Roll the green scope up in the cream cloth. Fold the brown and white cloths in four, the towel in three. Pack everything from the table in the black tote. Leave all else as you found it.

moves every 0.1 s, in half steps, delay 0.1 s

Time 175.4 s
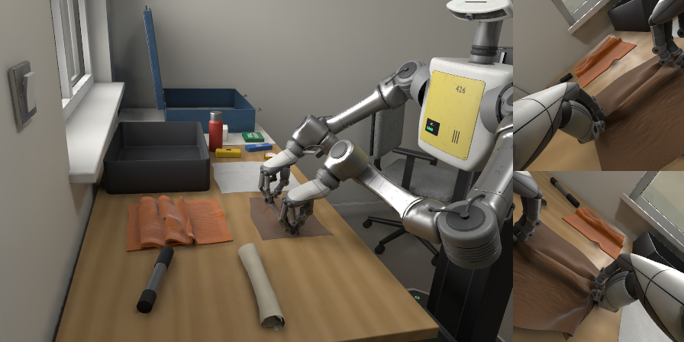C521 R523634546499600499404499472000t519552631i528563636m506555633r489547560e567608637 L536635500497600499598503521000t518452631i525439634m506441633r489453560e612596432

Rt503530482 L498502500t504469483i497517493m499513493
Rt504530482 L498504498t504469483i497518493m499513493
Rt504530482 Lt504469482m500513493
Rt504530482 L500504500t504469482i497519492m501513493
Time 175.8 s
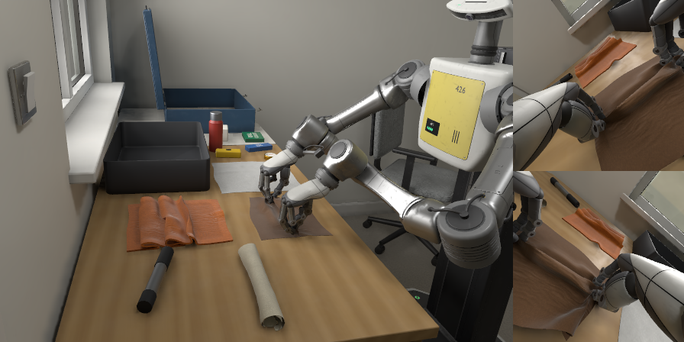C521 R523634546499600499404499472000t519552631i528563636m506555633r489547560e567608637 L535634500496600499598504521000t519451631i524438634m504443632r489453560e612596432

Rt503530482 L500502500t504468482i497520492
Rt503530482 Lt504468482
Rt504530482 Lt504469481
Rt504530482 Lt504468481i498521491
Rt504530482 Lt504468481
Rt504530482 Lt504468481
Rt504530482 Lt504469482
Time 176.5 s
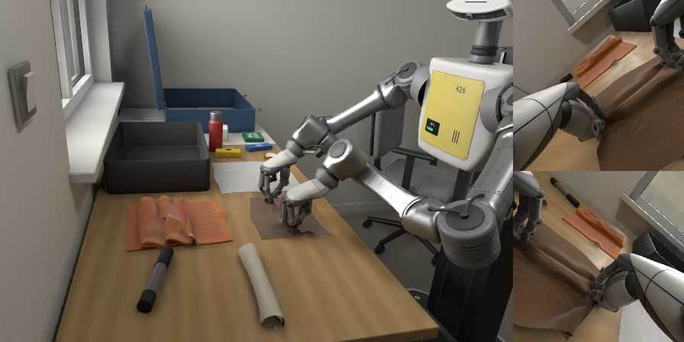C521 R523634546499600499404499472000t519552631i528563636m506555633r489547560e567608637 L535634500497600499598503521000t519449631i526437635m502445631r489453560e612596432

Rt504530482 Lt504469482
R502506498t504530482 L502502500500500498500t504470482
R502500498t504530482 L502496500t504470482
R502492500t504530482 L500488500500500498500t504470482m503511494
R504482500t504530482 L500478500500500498500t504470482
R504472500502500500500t504530482 L504470502500498496500t504470482
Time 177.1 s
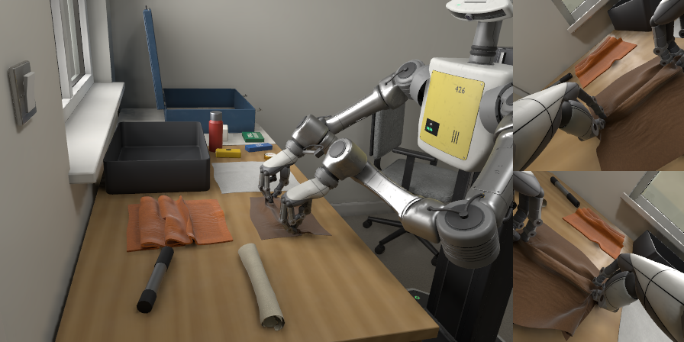C521 R523634546500600500404500471000t519552631i528563636m506555633r489547560e567607637 L535634499498600499598502521000t519449631i526437635m502445631r489453560e611596432

R506468501t504530482 L506468503500498496500t504470482
R506468501t504530482 L504468502500500496500t503470482
R506468501500500498500t503530482 L504468500500500496500t503470482m503512494
R506470501t503530482 L506468501t503470482
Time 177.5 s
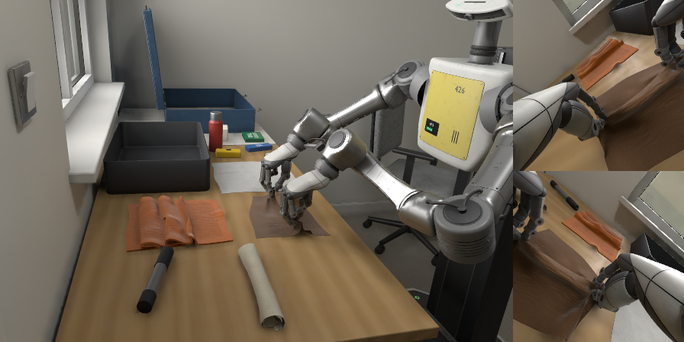C521 R524627546500600501404500472000t519552631i528563636m506555633r489547560e564605636 L535627500501600500598499522000t519448631i526437635m502445632r489453560e609592432

R508472503502500496500t503530482 L510472501500500496500t504470482i495522491m501513493
R510472501t503530482 L510472501500500496500t504470482i494522491m496514492
R512470501502500496500t503530482 L512472503500500496500t504470481
R514472503t503530482 L514472503t503470482i499524489e490482497
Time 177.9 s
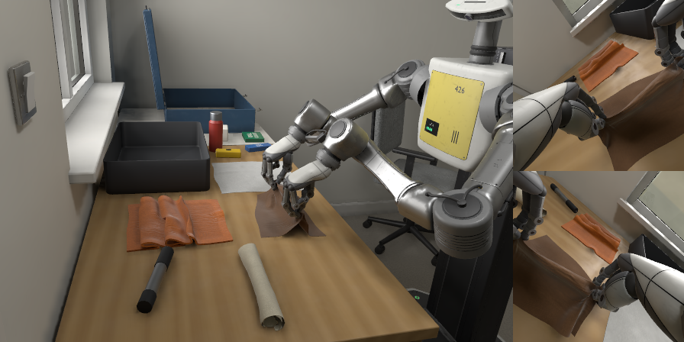C521 R525622546502600501404502472000t519552631i528563636m506555633r489547560e563603635 L537622500503600500597497522000t519447631i523436636m505445632r489453560e607590432

R514472505500500496500t503530482 L514472503500500496500t503470481
R514472503500500496500t503530482e488482499 L514472503t503470481
R514472503500500496500t503530482e484472502 L514472503500500496500t503470481
R516472504502500496500t503530482e481468504 L516474502500500496500t503470481
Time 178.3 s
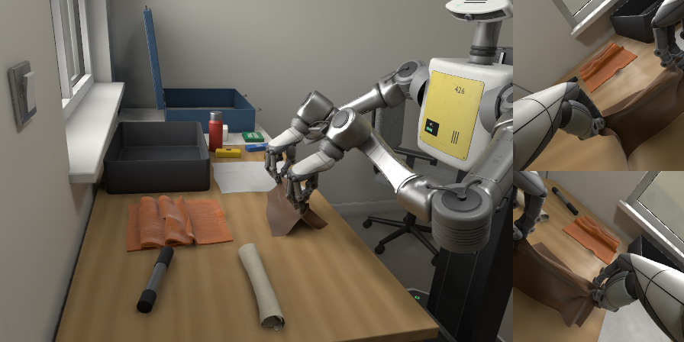C521 R528617547505600502404505471000t519552631i528563636m506555633r489547560e561601634 L539616501505600501597495522000t519447631i519435636m507446632r489453560e606587431

R518474504503500494500t503530482e481470504 L518474504500500496500t503470482
R516474504t503530482e484470502 L516474504500500496500t503470482
R518474504500500496500t503530482e485470505 L516474504502500496500t503470482e492476495
R518474504500500496500t503530482e485468505 L518474504500500496500t503470482i502526489e491466491
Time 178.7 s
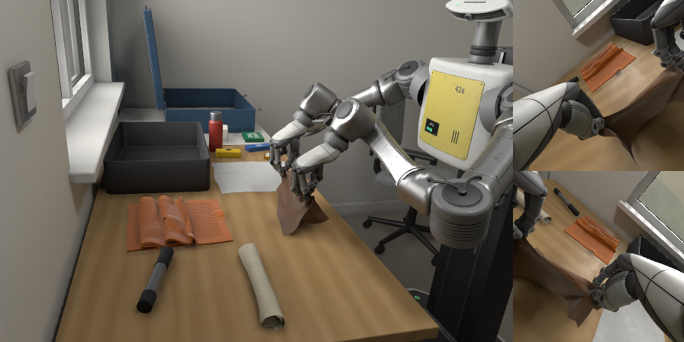C521 R531612548508600503404508472000t519552631i528563636m506555633r489547560e557595635 L542611501508600501597492522000t519447631i519435636m507446632r489453560e604584431

R520474504502500496500t503530482e485468505 L518474504500500496500t503470482e489464489
R520476506502500496500t503530482e485470505 L518476504501500494500t503470481m498513492e491466491
R520476506501500494500t503530482e487470505 L520476506t504470481m498514492e493466491
R520478504501500494500t503530482e489470505 L520476506500500496500t504470481e493466491
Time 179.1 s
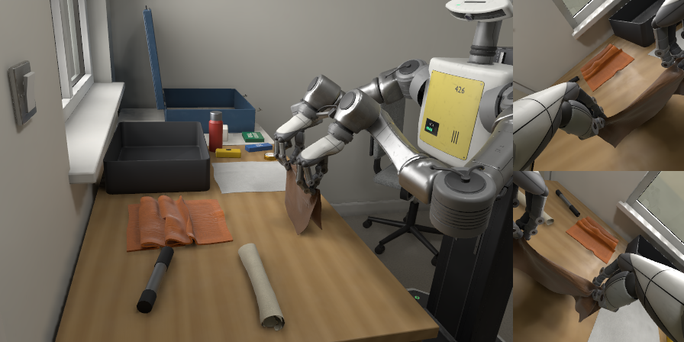C521 R534607549510599504405511472000t519552631i528563636m506555633r489547560e554588636 L546606502511599502597489522000t519447631i526437636m507446632r489453560e603577429

R518480504t503530482e489470505 L518480504500500496500t504470481e495468491
R514484503500500498500t503530482e489472507 L514484503t504470481e499470492
R512488501500500498500t503530482e491474507 L510488503502500498500t503470481e497472494
R508492501500500498500t503530482e493478505 L508490503t503470482e499478494
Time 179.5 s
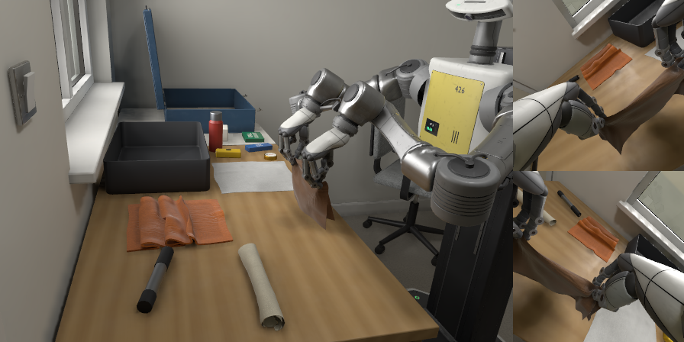C521 R538603549513599504405513472000t519552631i528563636m506555633r489547560e552582637 L549602503513599503597487522000t519446631i527437636m505447632r489453560e602570427

Rt503530482 L506496501500500498500t503470482
Rt503530482 Lt503471482
Rt503530482 Lt503471481
Rt503530482 Lt503471481
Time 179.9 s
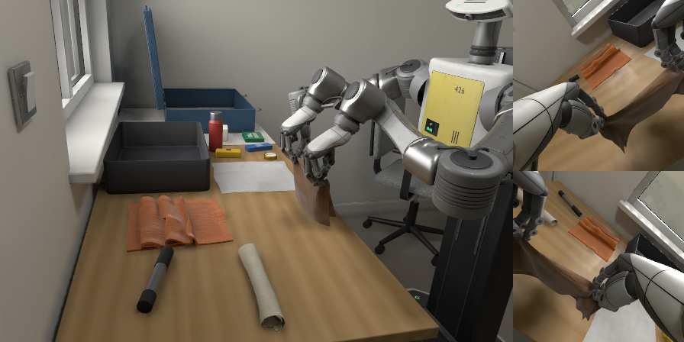C521 R539602549514599504405514472000t519552631i528563636m506555633r489547560e551579638 L550601503514599503597486522000t519446631i527437636m505447632r489453560e602567427

Rt503530481 Lt503471481
Rt503530481 Lt503471481
Rt503530482 L504496500t503471481
Rt503530482 Lt503471481
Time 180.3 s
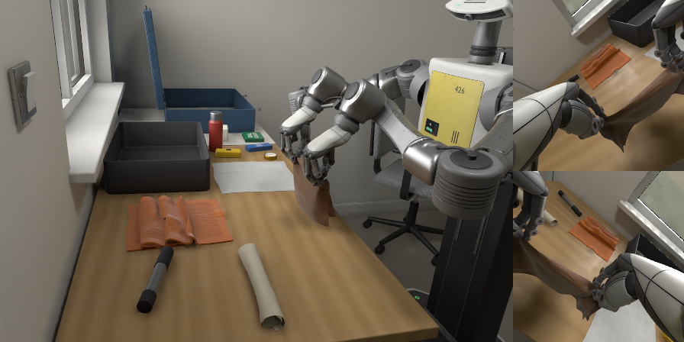C521 R539602549514599504405514472000t519552631i528563636m506555633r489547560e551579638 L550601503514599503597485522000t519446631i527437636m505447632r489453560e602567427

Rt503530482 Lt503471481
Rt503530481 Lt503471481
Rt503530481 Lt503471481
Rt503530482 Lt503471481
R500502500t503530482e500494502 L500504500t503471481
R498508500t503530482e499488508 L498510500t503471481
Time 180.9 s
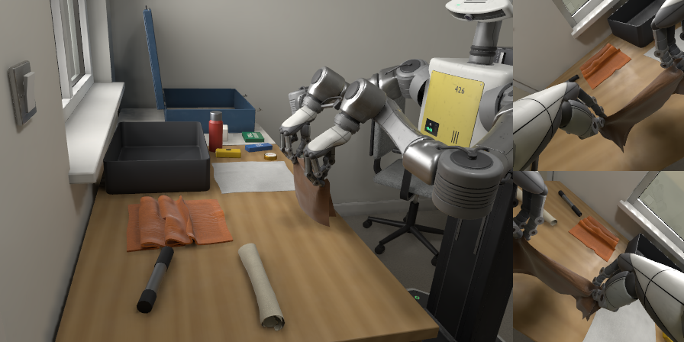C521 R539602549514599504405514472000t519552631i528563636m506555633r489547560e551579638 L550601503514599503597486522000t519446631i527437636m505447632r489453560e602567427

R494514501500500498500t503530481e499486510 L494516497500500498500t503471481
R490518501500500496500t503530481e499488510 L492518497t503471481
R486518501500500496500t503530482e500492504 L490520495500500498500t503471481
R486520499500500496500t503530482 L488520495500500498500t503471481
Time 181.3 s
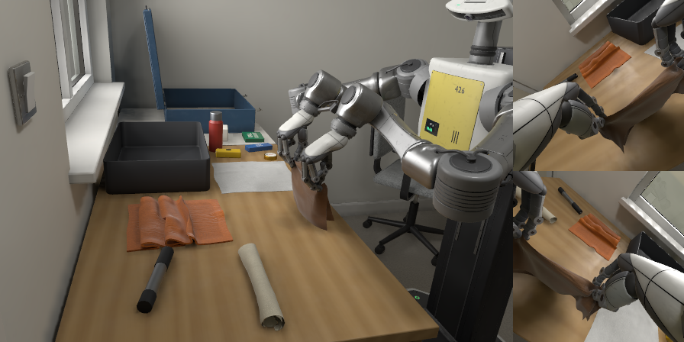C521 R537606549515599505405516472000t519552631i528563636m506555633r489547560e551577640 L548605503515599503596484522000t519446631i527437636m505447632r489453560e602569427

R486520499500500496500t503530482 L486522495500500496500t503471481
R484518498500500496500t503530481 L486520495502500496500t503471481
R482516498500500496500t503530481 L484518494502500496500t503471481
R482516496503500494500t503530481 L483518492501500494500t503471481
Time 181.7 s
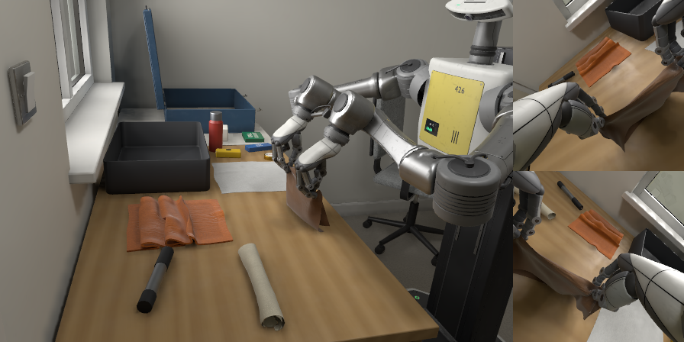C521 R533610549519598505406519472000t519552631i528563636m506555633r489547560e551577640 L545609502518598504596481522000t519446630i527437636m505447632r489453560e602571427

R482516496503500494500t503530482m499484491 L482518494501500494500t503471482
R480516496501500494500t503530482 L480516494501500494500t503471482
R480516498501500494500t503530481 L480514494501500494500t503471482
R480514498503500492500t504530481i493475489 L480512494503500492500t503471482
